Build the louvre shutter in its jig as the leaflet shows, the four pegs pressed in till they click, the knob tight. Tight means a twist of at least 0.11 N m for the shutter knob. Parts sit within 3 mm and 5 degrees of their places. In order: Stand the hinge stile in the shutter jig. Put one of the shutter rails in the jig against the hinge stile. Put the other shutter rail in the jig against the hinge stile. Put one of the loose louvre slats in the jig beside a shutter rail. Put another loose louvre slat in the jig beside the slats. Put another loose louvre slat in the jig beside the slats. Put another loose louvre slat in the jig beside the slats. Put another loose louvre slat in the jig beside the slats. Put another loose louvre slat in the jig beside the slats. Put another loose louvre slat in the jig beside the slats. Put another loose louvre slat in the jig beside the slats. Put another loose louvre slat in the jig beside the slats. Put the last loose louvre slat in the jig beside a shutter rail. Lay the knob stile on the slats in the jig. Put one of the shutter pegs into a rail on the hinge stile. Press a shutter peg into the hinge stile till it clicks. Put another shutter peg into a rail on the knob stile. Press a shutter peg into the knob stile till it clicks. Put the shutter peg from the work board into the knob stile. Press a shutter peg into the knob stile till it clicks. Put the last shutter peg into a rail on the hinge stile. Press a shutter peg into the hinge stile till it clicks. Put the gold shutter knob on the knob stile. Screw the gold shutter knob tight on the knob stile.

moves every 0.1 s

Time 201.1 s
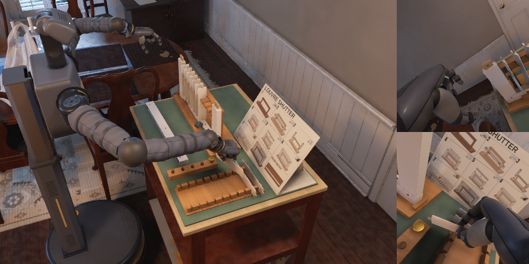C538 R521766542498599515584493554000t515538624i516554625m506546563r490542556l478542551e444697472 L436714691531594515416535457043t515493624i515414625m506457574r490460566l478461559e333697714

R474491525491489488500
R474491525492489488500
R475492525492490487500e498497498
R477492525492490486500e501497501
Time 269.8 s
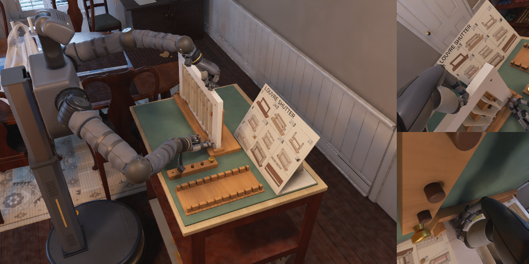C538 R505779577593513536465564568005t515538623i524558625m506558624r490542556l478542550e446722478 L507716596502600499400502501000t511458623i518451625m507456563r490457557l478459552e419682645

R504503501499501501500
Rt503515495i498491497m499494498l501500501 Lt506483494i503517492m500499500l500500499
R505503502500500501500t503517493i498490496m499493497r500501500 Lt506481493i503520491
R507503502500499501500 Lt506481492
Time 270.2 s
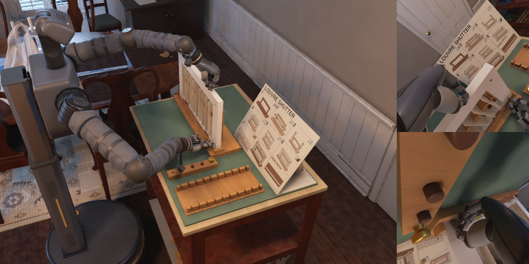C538 R505779578593514535465564568004t515539623i524557625m505558624r490543556l478542551e446722478 L507716596502600499400502501000t511458623i517451625m507455563r490457556l478458551e419682645

R508503502i498489496m500492497
R510503503t502516494 Lt505494498i501508497m500500501l501500501
R511504503 Lt505493498i501509497m500501502r500501502
R512503504 Lm500501503l501501502
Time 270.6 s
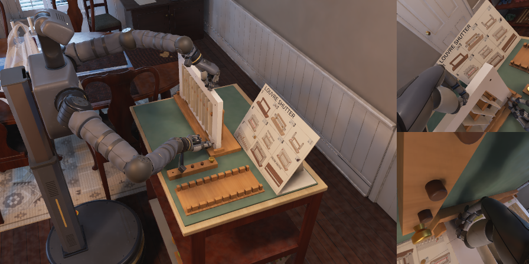C538 R506780578592514536464564568002t516539623i524557625m505557624r490543556l478542551e446722479 L507716596502600500400502500000t510457623i517452625m507455564r490457557l478459552e419682645

R514503504 Lt506489497i502511496
R514503504
R512503504 Lt506490497
R510503503 Lt505491497i500510496
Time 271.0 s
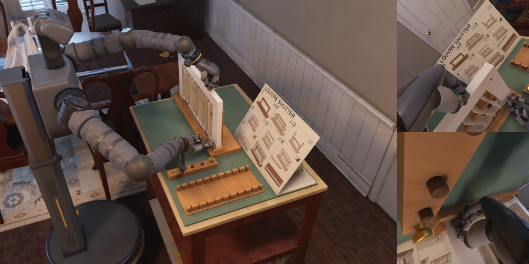C538 R507780578592515536464564568002t516539623i524556624m505557624r490543556l478542551e447722480 L507716597502600500400502500000t512457623i519452625m507456566r490458558l478460553e419682645

R508503502 Lt505490496i500511495
R507503502 Lt505491497i500510496
Lt506490497i501510496
Lt506481493i502519491m500500499
